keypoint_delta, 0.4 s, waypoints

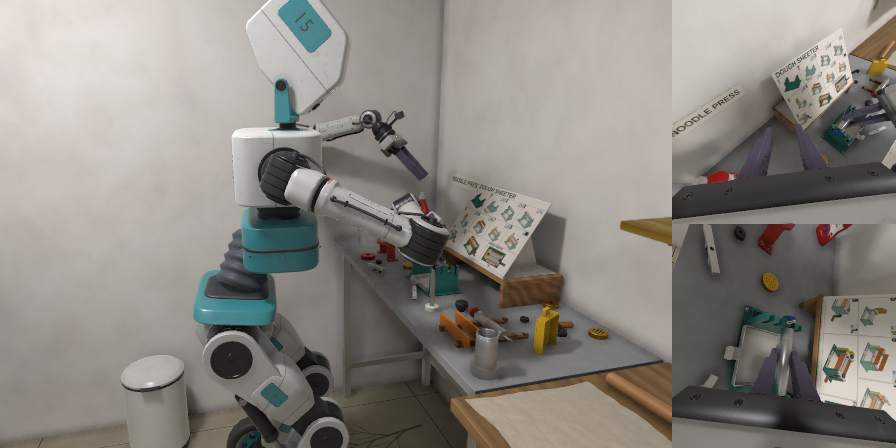R 295 464 1376, 44 75 50, 78 -59 20, 23. L 287 243 1638, 65 71 -28, -39 0 -92, 40. Base. Camera 536, 0 24 97, 100 1 0

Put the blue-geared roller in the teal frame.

R500503501518487503482514494 L500500500 B500500500
